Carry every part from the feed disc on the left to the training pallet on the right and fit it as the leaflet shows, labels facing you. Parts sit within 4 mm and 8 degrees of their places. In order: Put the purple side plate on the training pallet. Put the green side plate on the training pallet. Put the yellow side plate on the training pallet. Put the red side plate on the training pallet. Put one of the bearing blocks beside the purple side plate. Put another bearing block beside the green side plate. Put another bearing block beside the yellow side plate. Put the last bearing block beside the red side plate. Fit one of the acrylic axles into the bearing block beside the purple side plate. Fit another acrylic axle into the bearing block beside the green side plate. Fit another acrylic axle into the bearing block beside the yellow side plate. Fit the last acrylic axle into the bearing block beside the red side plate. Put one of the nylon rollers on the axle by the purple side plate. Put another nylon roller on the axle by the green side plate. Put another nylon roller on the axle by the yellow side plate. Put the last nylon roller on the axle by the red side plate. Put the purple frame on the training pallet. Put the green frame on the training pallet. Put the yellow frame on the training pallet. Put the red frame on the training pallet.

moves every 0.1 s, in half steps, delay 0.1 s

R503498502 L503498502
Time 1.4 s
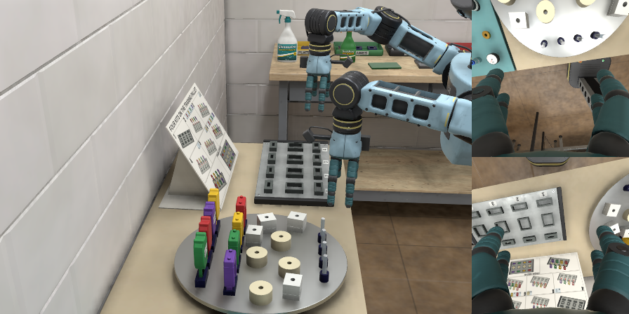C524 R554632639500600500475500403111t519434631i519566631m481566631r481434631e609591691 L556645529500600500525500597112t519566631i519434631m481434631r481566631e625599498

R503494502 L503494502
R503480502e499484497 L504480501e497484501
R503462502e499466497 L504462501e497466501
R504446501e498450496 L504444501e497452501
R504436501e499444494 L503436502e497446501
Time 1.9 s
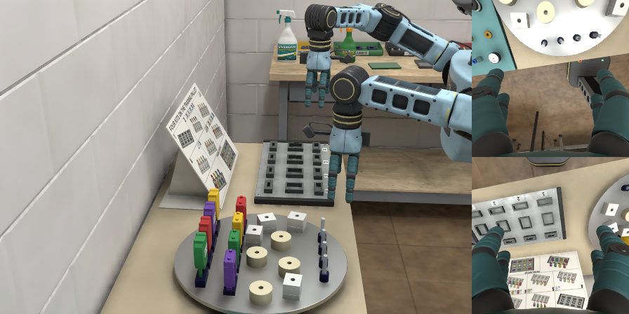C524 R554628639500600500475500403111t519434631i519566631m481566631r481434631e609589691 L556641529500600500525500597112t519566631i519434631m481434631r481566631e625597498

R503436502e499444494 L503436502e497444501
R503442502e498446496 L503440502e497446501
R503448502e498448499 L502446501e497448501
R503458502e497452501 L502456501e498450499
R503472502e497466501 L504472501e498464499
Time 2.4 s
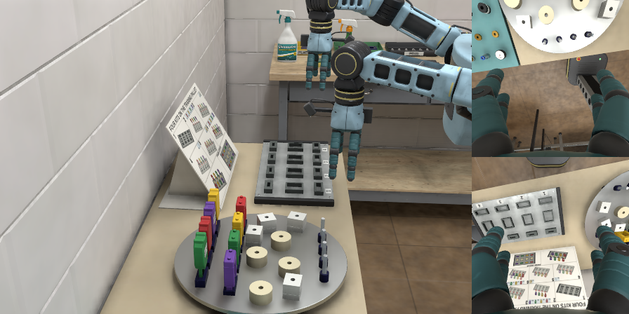C524 R554616639500600500475500403111t519434631i519566631m481566631r481434631e609577691 L556629529500600500525500597112t519566631i519434631m481434631r481566631e625585498

hold
hold
hold
L502498501
hold
hold
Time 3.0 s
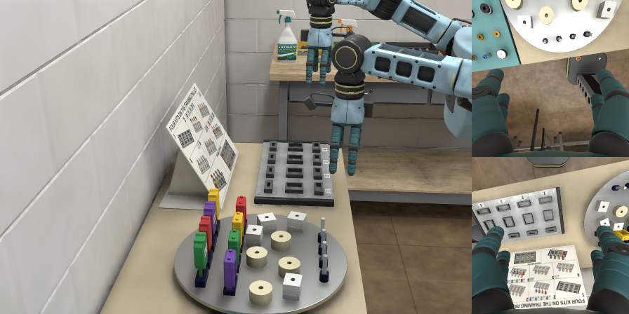C524 R554614639500600500475500403111t519434631i519566631m481566631r481434631e609573692 L556626529500600500525500597112t519566631i519434631m481434631r481566631e625581498

B501502502
B505508507
B511517516
B517527525
B523535532
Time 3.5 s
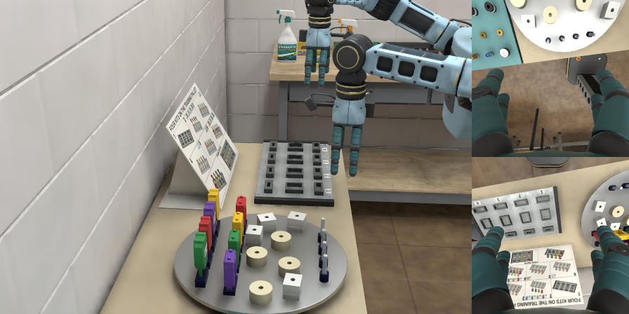C524 R552613635500600499477499403111t519434631i519566631m481566631r481434631e604573687 L556626525500600500523500597112t519566631i519434631m481434631r481566631e624581494

B527543539
B530549544
B532553548
B533555550
B533555551
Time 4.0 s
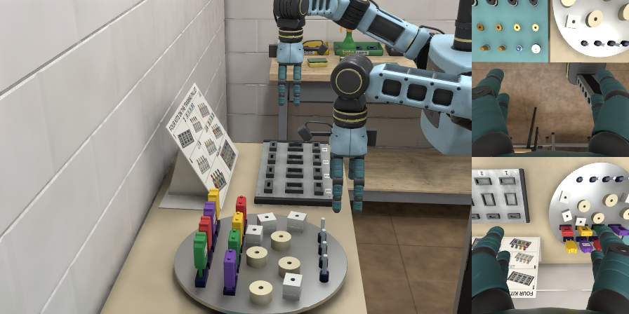C524 R529614595500600500492500400111t519434631i519566631m481566631r481434631e574573655 L549627487500600500508500600112t519566631i519434631m481434631r481566631e624581468

L506498502 B533554550
B531551547
B528546542
B524539536
B520532529
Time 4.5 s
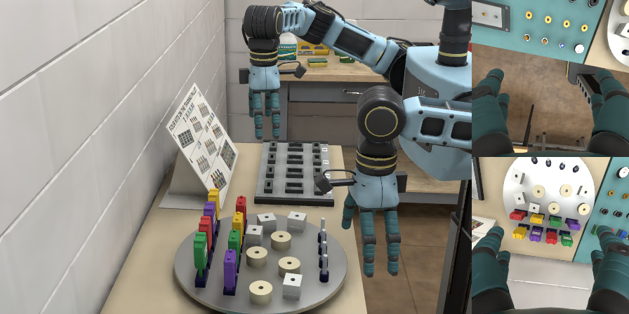C524 R512614544500600500511500401111t519434631i519566631m481566631r481434631e545573613 L552627442500600501489499599112t519566631i519434631m481434631r481566631e629581437

B515523521
B509514513
hold
hold
R496514519499516502500t500502500i500498500m500498500r500502500 B500500500
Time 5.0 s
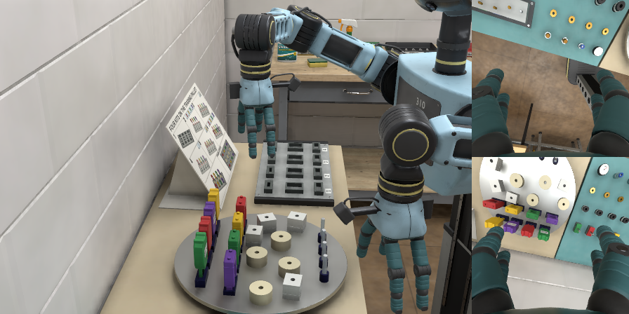C524 R508614524500600500518500402111t519434631i519566631m481566631r481434631e536572596 L555627425500600501482499598112t519566631i519434631m481434631r481566631e632581426

R486532527501532503500t500512500i500488500m500488500r500512500
R471558536499554504500
R463574547501572506500t500511500i500489500m500489500r500511500
R459584564501584506500t500511499i500490499m500490499r500510499e489520548
R458588571501588506500t500511500i500489500m500489500r500511500e493518546
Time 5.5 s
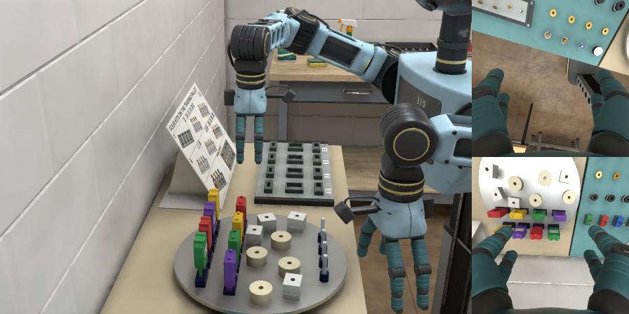C524 R504622530498600500491500400091t519446631i519554632m481554632r481446632e534575601 L555627425500600501482499598112t519566631i519434631m481434631r481566631e632581426

R457588573502590508500t500511500i500489500m500489500r500511500
R457590570503590507500t500512500i500488500m500488500r500512500
R456590567505592506500t500512500i500489500m500489500r500511500
R455590566505592506500t500505500i500490500m500490500r500510500
R453590568505592506500t500504500i500495500m500495500r500505500e490530510
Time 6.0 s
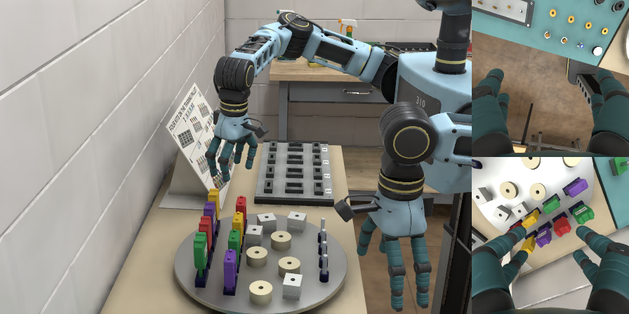C524 R494641544495600505432500427057t519465631i519538631m481538631r481462631e532580609 L556626425500600500482500598112t519566631i519434631m481434631r481566631e632581426

R455590569507590505500t500501500i500499500m500499500r500501500e491532503
R455588569505588503500t500508498i500490498m500490498r500510498e488536496
R457584565506584502500t500501500i500499500m500499500r500501500
R465570554505572503500t500507499i500489498m500489498r500511498
R474554541505554503500t500497500i500502500m500502500r500498500
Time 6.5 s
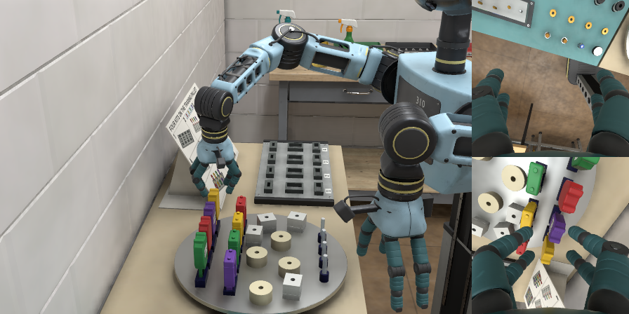C524 R484660557499599511401501484041t519471630i519529631m481529631r481471631e530588610 L555626425500600500482500598112t519566631i519434631m481434631r481566631e632581426

R486532524503532502500t500497500
R495514514502516501500t500496501
hold
R502500504
hold
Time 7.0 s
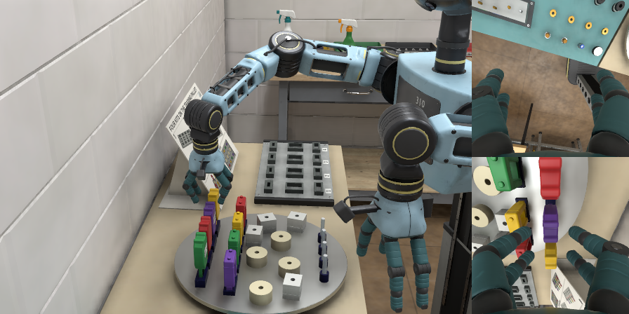C524 R480667562501599514400500509045t519469631i519531631m481531631r481469631e529592610 L555626425500600501482500598112t519566631i519434631m481434631r481566631e632581426

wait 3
R502498504
R504498505
hold
R503498502
hold
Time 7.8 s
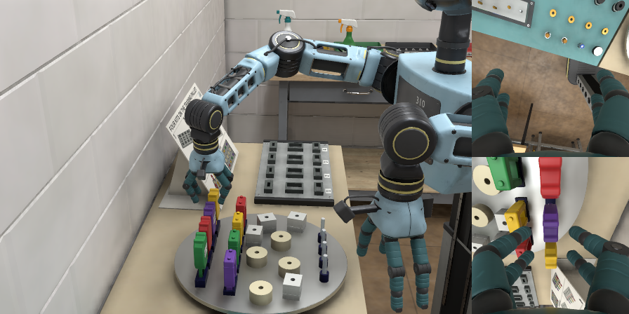C524 R480667563501599514400500509046t519469631i519531631m481531631r481469631e529592610 L555626425500600501482500598112t519566631i519434631m481434631r481566631e632581426

hold
R500524500t500505500i500496501m500496501r500504501
R498548499
R500566500t500505500i500495500m500495500r500505500
R500564500t500506500i500495500m500495500r500505500
R502552501t500506500i500494500m500494500r500506500
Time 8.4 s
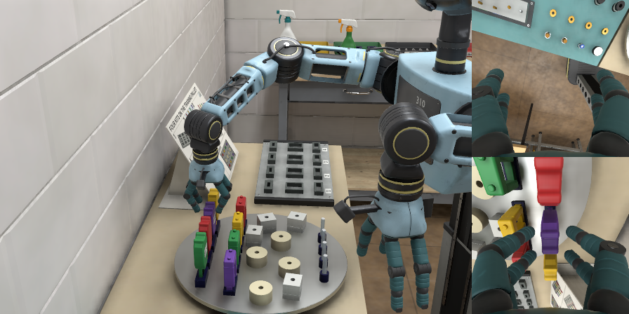C524 R480675562501599514400500510036t519474631i519527631m481527631r481473631e528595609 L555626425500600500482500598112t519566631i519434631m481434631r481566631e632581426

R503538502t500506500i500495500m500495500r500505500e500514490
R503520502t500506500i500495500m500495500r500505500e498508492
Rt500506500i500495500m500495500r500505500
Rt500506500i500495500m500495500r500505500
Rt500501500i500499500m500495500r500505500
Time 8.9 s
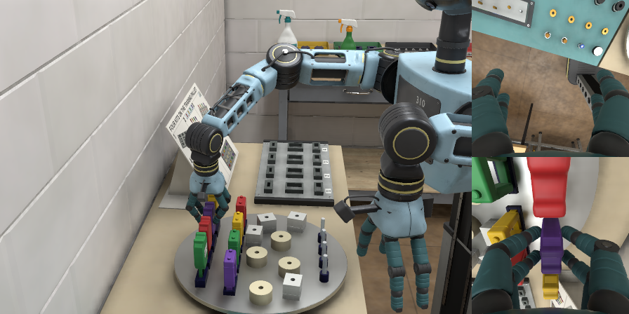C524 R480681562501599514400500509021t519483632i519520631m481520631r481481631e528599607 L555626425500600500482500598112t519566631i519434631m481434631r481566631e632581426

Rt500502499i500497499m500498499r500502499
Rt500507497i500489496m500490496r500509497
R502486501t500512495i500482493m500483493r500516493
R503460502t500515494i500479491m500480491r500520491
R505426503i500479492m500480492r500519492
R507392507t500513495e509446518
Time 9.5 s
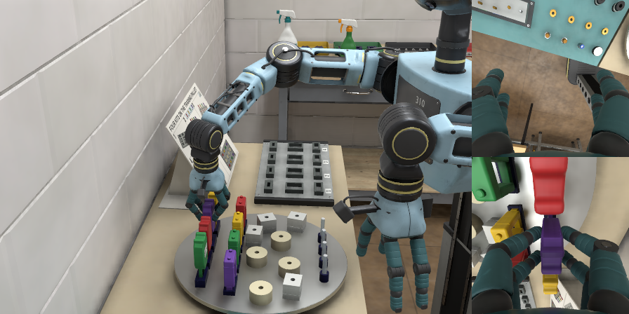C524 R480678562501599514400500509018t519484631i519519631m481518631r481483631e528598608 L555626425500600501482500598112t519566631i519434631m481434631r481566631e632581426

R524380519e515434535
R547384537e524430560
R575406561501500498500e535434587
R596432586504500498500
R606462607
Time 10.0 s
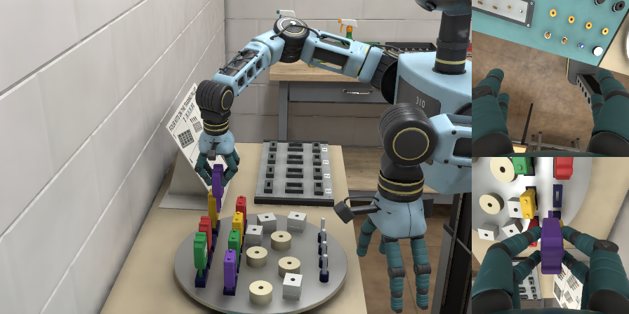C524 R487656569500599514400499509018t519484631i519519631m481518631r481483631e532584618 L555626425500600501482499598112t519566631i519434631m481434631r481566631e632581426

R607488620504500498500
R601508628505500496500
R594518635
R582522642e593554622
R572524646503500495500e605578619
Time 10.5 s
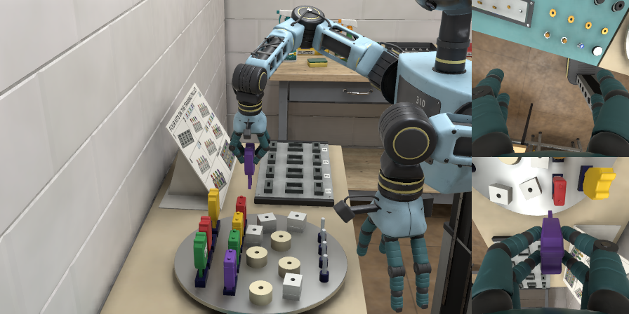C524 R507655595500599516400498509018t519484631i519519631m481518631r481483631e546582646 L555626425500600501482499598112t519566631i519434631m481434631r481566631e632581426

R560524653505500496500
R550524656507502497500
R542524658
R535524658507502497500
R528524660
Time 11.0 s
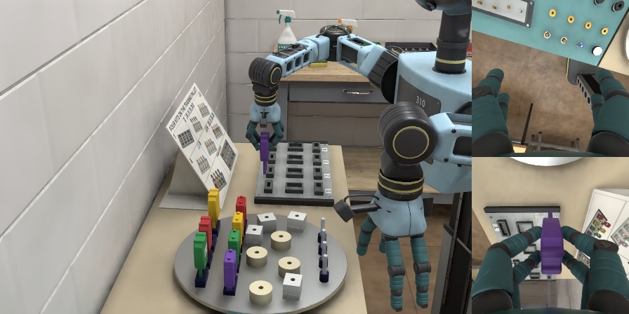C524 R517659627501598518400499509018t519484631i519519631m481518631r481483631e570599668 L555626426500600501482499598112t519566631i519434631m481434631r481566631e632581426

R524524662507500497500
R520526665
R517524665507500500500
R516524664507500500500
R513524664507500500500
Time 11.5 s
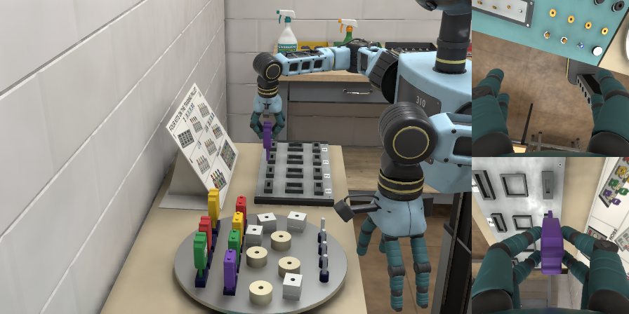C524 R520665661502598520400500509018t519484631i519519631m481518631r481483631e591611673 L555626426500600501482500598112t519566631i519434631m481434631r481566631e631581426

R515524666507500500500e526514498
R516522664507500500500e516510499
R519522663507500500500e508508498
R524522662507500500500e497500501
R528526657e490496500
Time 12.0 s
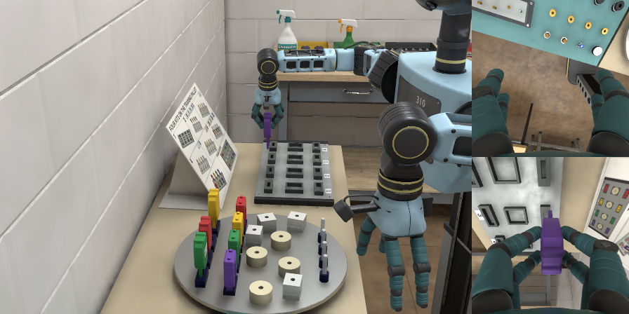C524 R522670695502597523400500509018t519484631i519519631m481518631r481483631e597613673 L555626426500600500482500598112t519566631i519434631m481434631r481566631e631581425

R532530651507500500500e479494502
R531536628
R526544596
R520538560
R513522531504500501500
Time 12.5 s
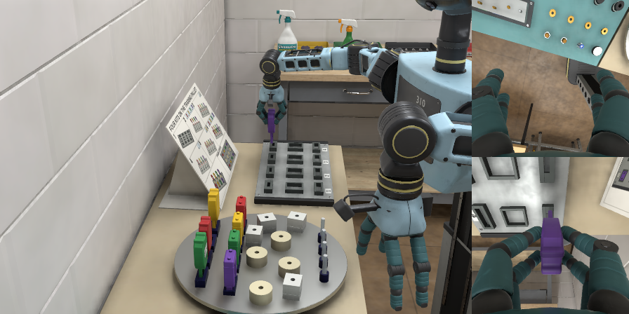C524 R526678722502597524400500509018t519484631i519519631m481518631r481483631e593612673 L555626426500600500482500598112t519566631i519434631m481434631r481566631e631581425

hold
R505500503
hold
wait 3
R502498497
hold
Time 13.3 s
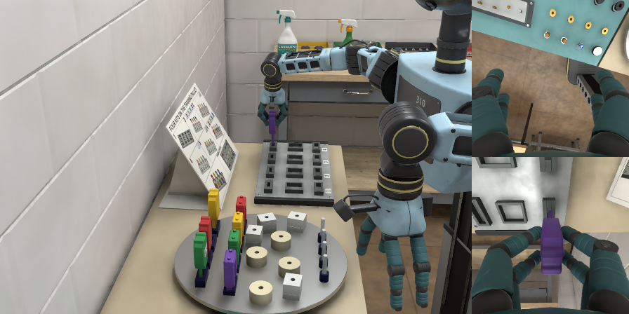C524 R527680724502597526400500509018t519484631i519519631m481518631r481483631e592612673 L555626426500600500482500598112t519566631i519434631m481434631r481566631e631581425

hold
hold
hold
R504498501500496500500
R507498500500494500500
R507502500500494500500
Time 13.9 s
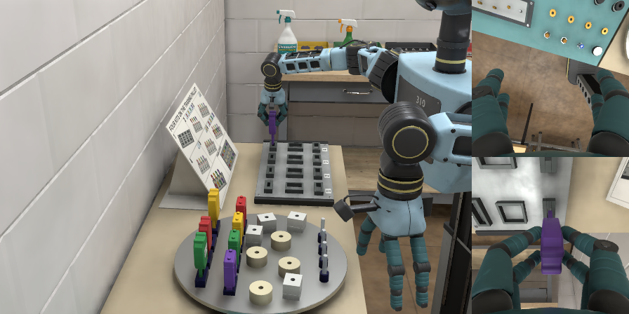C524 R527680724502597526400500509018t519484631i519519631m481518631r481483631e592612673 L555626426500600500482500598112t519566631i519434631m481434631r481566631e631581425

R506506499
R502506494
R501504491
R502502494497500501500
R503504502493500503500
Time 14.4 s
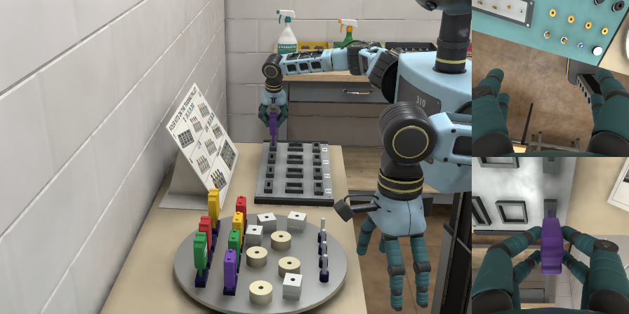C524 R528681724502597526400500506018t519484631i519519631m481518631r481483631e593612673 L555626426500600500482500598112t519566631i519434631m481434631r481566631e631581425

R504504508491500503500
R505506511488500504500
R505506511488500504500
R505508511488500504500
R503508509489500502500
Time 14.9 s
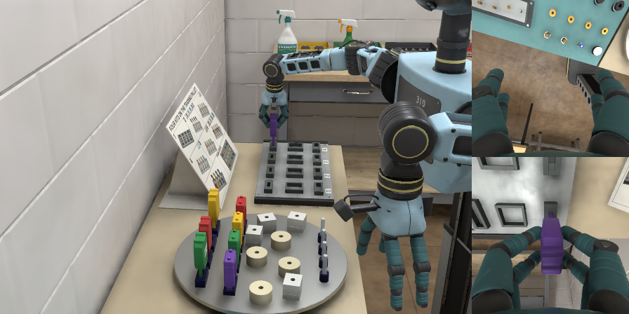C524 R528682725500598520400499506018t519484631i519519631m481518631r481483631e591612673 L555626426500600500482500598112t519566631i519434631m481434631r481566631e631581425

R504508508491500503500
R504508505
R503506502e493490500
hold
R503500499
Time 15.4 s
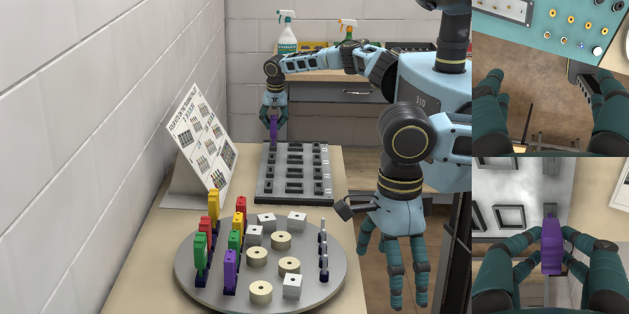C524 R528685726498599514400498506018t519484631i519519631m481518631r481483631e587610673 L555626426500600500482500598112t519566631i519434631m481434631r481566631e631581425

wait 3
Rt500507498i500488496m500489496r500510496
R503498499t500501500i500499500m500499500r500501500
Rt500498500i500502500m500502500r500498500
Rt500496500i500504500m500504500r500496500
Rt500490500i500509500m500509500r500491500
R501494498t500486500i500513500m500513500r500487500
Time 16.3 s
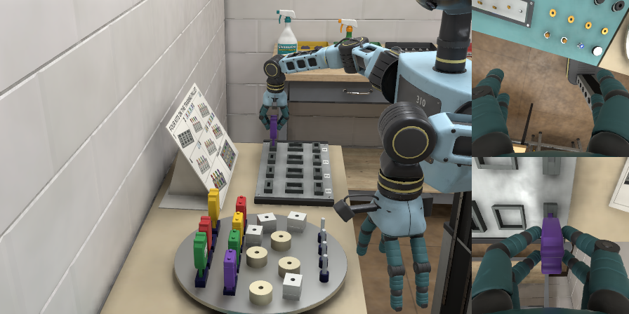C524 R528685726498599514400498506023t519482631i519521631m481520631r481481631e587609673 L555626426500600500482500598112t519566631i519434631m481434631r481566631e631581425

R501478498t500490500i500508500m500509500r500490500
R501454498
R501412498r500498500
R502380497
R503372492
